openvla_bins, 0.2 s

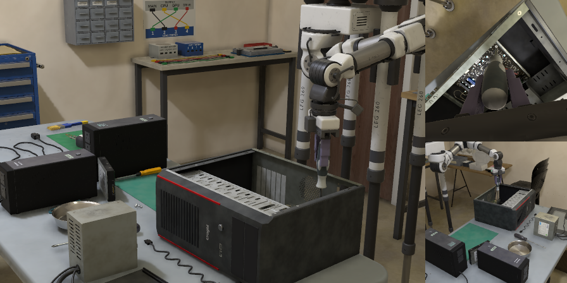R 279 45 1613, 0 96 28, 16 28 -95, 31. Base. Camera 731, 1 -96 -28

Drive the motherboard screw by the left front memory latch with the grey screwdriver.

128 128 128 128 127 128 50 128 128 128
